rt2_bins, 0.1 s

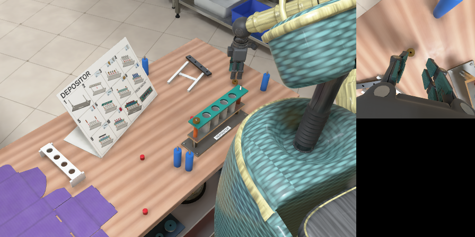R 766 -364 87, 0 0 -100, -90 44 0, 46. Base. Camera -257 457 1106, 62 -32 -72, -45 -90 2

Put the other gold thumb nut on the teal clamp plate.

0 130 125 122 128 128 135 150 128 128 128
